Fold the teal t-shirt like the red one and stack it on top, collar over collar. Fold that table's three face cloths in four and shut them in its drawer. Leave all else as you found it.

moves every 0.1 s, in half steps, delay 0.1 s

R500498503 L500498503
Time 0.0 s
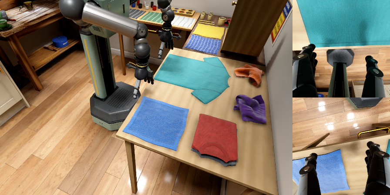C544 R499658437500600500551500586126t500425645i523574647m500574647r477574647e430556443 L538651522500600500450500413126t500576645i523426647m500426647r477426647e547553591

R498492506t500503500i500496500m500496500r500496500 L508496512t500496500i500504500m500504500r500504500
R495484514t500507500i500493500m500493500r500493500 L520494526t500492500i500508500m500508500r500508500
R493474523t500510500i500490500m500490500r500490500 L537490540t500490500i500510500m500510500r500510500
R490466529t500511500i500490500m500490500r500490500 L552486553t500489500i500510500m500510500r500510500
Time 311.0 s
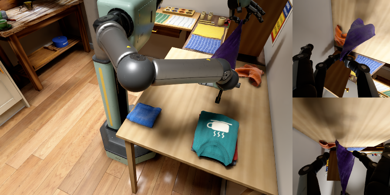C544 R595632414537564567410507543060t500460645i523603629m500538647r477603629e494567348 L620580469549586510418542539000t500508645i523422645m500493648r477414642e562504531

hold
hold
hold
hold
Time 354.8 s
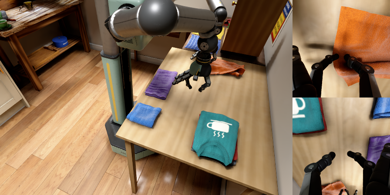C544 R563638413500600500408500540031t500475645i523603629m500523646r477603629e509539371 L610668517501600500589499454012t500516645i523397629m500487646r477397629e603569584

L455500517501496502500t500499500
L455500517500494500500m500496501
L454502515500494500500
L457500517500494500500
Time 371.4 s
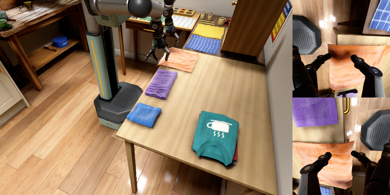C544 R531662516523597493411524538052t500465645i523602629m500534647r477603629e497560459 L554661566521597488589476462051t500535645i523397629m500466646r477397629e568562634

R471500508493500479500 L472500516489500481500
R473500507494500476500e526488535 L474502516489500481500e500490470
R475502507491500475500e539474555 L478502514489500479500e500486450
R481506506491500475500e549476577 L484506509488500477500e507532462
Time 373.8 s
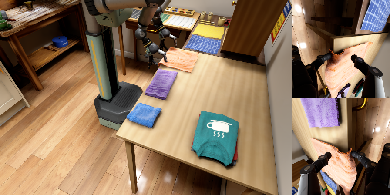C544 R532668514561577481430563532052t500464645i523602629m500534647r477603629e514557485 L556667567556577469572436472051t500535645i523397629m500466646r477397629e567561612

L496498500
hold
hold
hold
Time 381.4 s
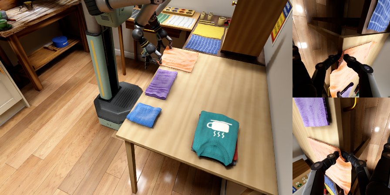C544 R527670517561577481430563532002t500487646i523602629m500506648r477603629e518557500 L551670569556577468572436472003t500514645i523397629m500494647r477397629e563564598

Rt500526486i500494505m500463475r500494505 L494498501t500496500m500504499
Ri500494505r500494505 Lt500489495i500503502m500517491r500502502
Ri500494505r500494505 Lt500480490i500506505m500530482r500506505
Ri500493505r500493505 Lt500474486i500506505m500539474
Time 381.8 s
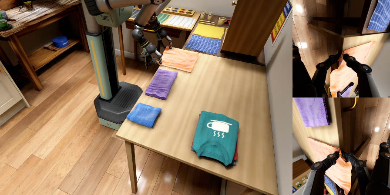C544 R527670517561577481430563532000t500488646i523596635m500506648r477596635e518557500 L551670569556577468572436472002t500513646i523398629m500494649r477398629e563564597

Ri500494504 Li500506505m500538474r500506505
R496498502 L498496501i500506505r500506505
R498490501501500502500i500496502r500496502 L498488501501500502500i500507505r500507505
R500480500502500504500i500496502r500496503 L498480501502502504500i500507504r500507505
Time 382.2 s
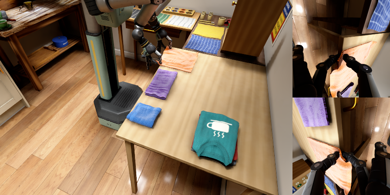C544 R527670517561577481430563532000t500488646i523589640m500506648r477589640e518557500 L551670569556577468572436472000t500513646i523404635m500495648r477404634e563564598

R501468497502498506500i500496502r500495503 L504468498504502505500i500507504r500507504
R506462498503498507500i500495502 L507462497504502505500i500507504r500507504
R511462495505498507500i500495502r500500499e453464411 L508460494503504507500i500507504r500506504
R512462493506498508500i500495502r500500499e444482396 L512460493504504509500i500507504r500506503e507472602
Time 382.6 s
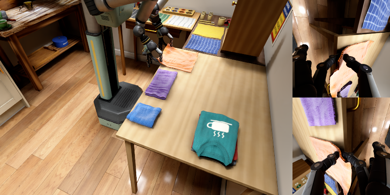C544 R528664517558580483427560533000t500488646i523584642m500506648r477584643e513549490 L552664569553579470574439470000t500512646i523413640m500495648r477413641e565556609

R516464491507498510500i500496502r500498501e438484398 L518462492505502511500i500507503e504488605
R519466489508498514500r500495502 L522464490506502513500r500502501e499490594
R524468490509498516500r500494503 L526468489506502515500r500503501
R528470488509498516500r500496502 L528470488507502517500r500503501
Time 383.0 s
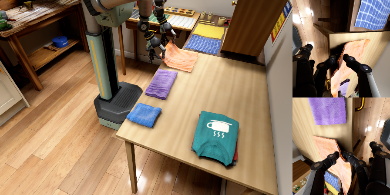C544 R532657515551585487422552535000t500488646i523578645m500506648r477582643e501544470 L556656567545585472578447466000t500512646i523422645m500494648r477419644e566551629

R529474487509500516500r500497501 L529474487507500517500
R531478486507500517500 L531478486505500517500r500502501
R533482486510500518500r500499500 L535482485506502519500
R535484485510500518500 L537486484509502520500
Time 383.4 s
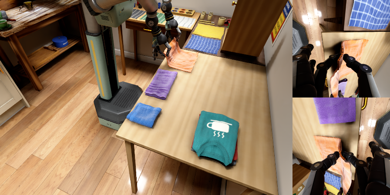C544 R538652513542591493417541537000t500488645i523578645m500506648r477578645e491541461 L561651564535590475583458463000t500512646i523422645m500494648r477422645e564548640

R536486482511500519500 L537488484509500520500
R536490482511500519500 L537488484509500520500
R534492483511500519500 L537492484509502520500
R535494485511500519500 L537494484507502521500e503500471
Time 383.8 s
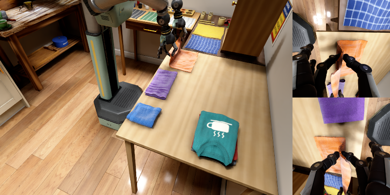C544 R546649509526596501411524540000t500488645i523578645m500506648r477577645e488542457 L570648561519596481588475460000t500512646i523422645m500494648r477423645e564548640

R535496485511500519500 L535496485507500521500
R535500485510500518500 L537498484508500518500
R537504484509500516500t500524487e529510522 L537504484507500517500
R534510483507500517500 L534510483505500517500
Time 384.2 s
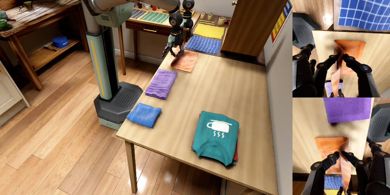C544 R554648505512599509409507541000t500488645i523578645m500506648r477577645e491544459 L579648557503599487591492459000t500512645i523422645m500494648r477423645e564548634

R532514484506500515500 L532514484505500515500
R531516486508502514500 L531516486506500515500
R530518485508502514500 L531518486506500515500
R529520485507500512500 L531522486506500513500
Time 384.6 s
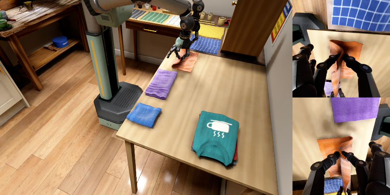C544 R562651502500599515409494541000t500488645i523578645m500506648r477577645e498548464 L586651554490599491591505459000t500512645i523422645m500494648r477423645e566551624

R528522488505500511500 L529524487505500511500
R526524489504500509500 L524524490502500510500
R521528489505502507500 L522528490501500508500
R519530489506502508500e533552531 L522530490504500509500
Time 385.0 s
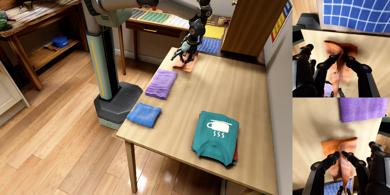C544 R568656499491598519410484541000t500488645i523578645m500506648r477577645e505553471 L593656551481598495590515459000t500512645i523422645m500494648r477423645e566556613

R519530489505502507500 L522530490503502507500
R519530489504502505500 L521528489501502506500
R514522492504500505500 L517524493501500506500
R507514497503500503500 L509516496e489538459
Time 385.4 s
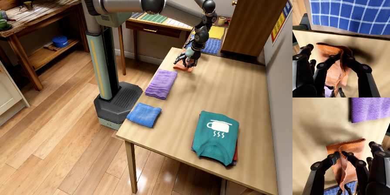C544 R573663496486596524412477542000t500488645i523578645m500506648r477577645e511562477 L598663548474597497588522458000t500512645i523422645m500494648r477423645e564563601

R502506499
L496500502500500500500
R496498502500500500500
hold
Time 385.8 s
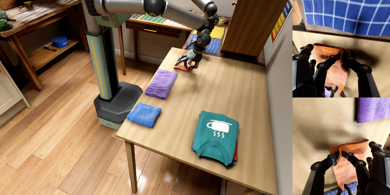C544 R574665496485596525412475541000t500488645i523578645m500506648r477577645e512565480 L600665548473596497588523458000t500512645i523422645m500494648r477423645e563568597

hold
hold
hold
L497498503
hold
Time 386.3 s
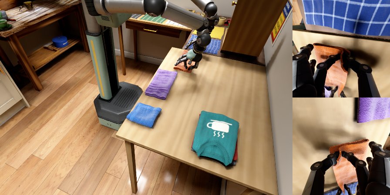C544 R574665496484595525412475541000t500488645i523578645m500506648r477577645e513565480 L600665547473596497588523458000t500512645i523422645m500494648r477423645e563568597

hold
hold
R502498499499500498500t500521489i500502499m500468479r500503499 L500498500499500498500t500479489i500498499m500533478r500497499
R506498498498500496500t500506496i500512494m500488491r500511494 L504498498498500496500t500494495i500488494m500513490r500488493
R506500498498500494500t500489499i500518490m500513498r500520488 L506498498498500496500t500511499i500484491m500487498r500482489
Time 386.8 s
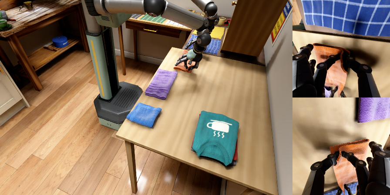C544 R575665496485596525412475541000t500488645i523578645m500506648r477578645e513565480 L600665548473596496588523458000t500512645i523422645m500494648r477422645e563568597

R506500498498500494500t500482500i500514491m500521499 L506498498498500494500t500518500i500481488m500478499r500484490
R506498498498500494500t500480501i500512491m500524500r500512491 L504500498498500494500t500520501i500485489m500476500r500487491
R506498498t500487501i500509493m500515501r500508494 L504498498498500494500t500513501i500489492m500484501r500491493
R506498498498500496500t500494500i500508493m500506500 L506498499498500494500t500505500m500494500r500493495
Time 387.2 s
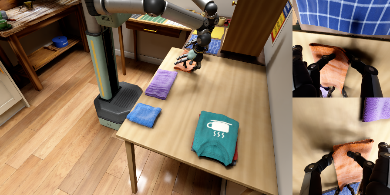C544 R577665495489597523411480542035t500473645i523596634m500526646r477597633e512565479 L602665547477597495589519458035t500527645i523401632m500474647r477403633e564567598

R506500498498500494500t500499500 L506498498498500494500m500499500
R506500498498500494500m500499500r500502499 L506500498498500494500m500501500
R506500498498500494500 L506498498
R507500497498500494500i500502498 L506498498498500496500
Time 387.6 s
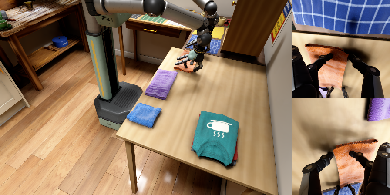C544 R579666494492597522411483542041t500470645i523599633m500528646r477603629e512565479 L604665546481598493589515458041t500530645i523397629m500471647r477399630e564567599

R507498497498500494500 L505500496498500494500r500498498
R506498498498500494500i500502498 L506500498498500494500
R504498498498500494500r500502498 L506498498498500494500
R501500497i500502498
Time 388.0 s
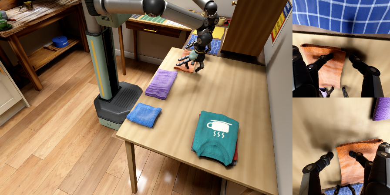C544 R581666493496598520410488542040t500470645i523597634m500528646r477601631e512565478 L606665545484598492590511457040t500530645i523397629m500472647r477399631e564567600

hold
R498498501
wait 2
R496498502i500505496
R496488502 L498488501499502498500
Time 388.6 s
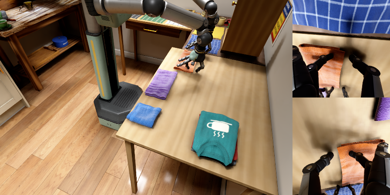C544 R581666493497598520410488542040t500470645i523595635m500528646r477601631e511565478 L607665544485598492590510457040t500530645i523397629m500472647r477399631e565567600

R498472501495500498500i500504497 L498468501500506496500
R496454500492500497500i500504496 L496454500500514491500
R488444498490500498500i500504497 L492450497502520490500
R475444493488498498500 L487458495504526489500
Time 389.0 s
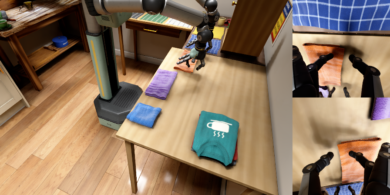C544 R582661493498599517410491542040t500470645i523599632m500528646r477601631e510561477 L607660544488599492588507452040t500530645i523397629m500472647r477399631e564562602

R455452482488496498500 L483470490504530489500
R439458474488496498500 L480478489502532490500
R428460470489498500500 L477480486503530492500
R423460468491498500500e449454457 L475482487503526492500
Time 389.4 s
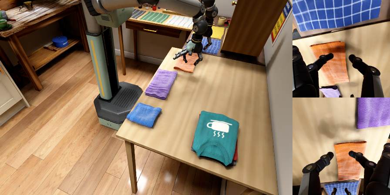C544 R573650489499600508409496541040t500470645i523602629m500528646r477601631e503551470 L604653542494600497576502435040t500530645i523397629m500472647r477399631e563555601

R420460467491498500500 L475484487501524493500
R430466474492498501500 L477486488502520495500
R448476481494498501500 L483490492503514497500
R469486489 L489494496501508497500
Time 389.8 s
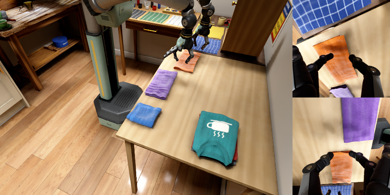C544 R557642482500600501408499540040t500470645i523602629m500528646r477601631e491541461 L599649539499600499563500422040t500530645i523397629m500472647r477399631e561550599

R488494497
hold
hold
hold
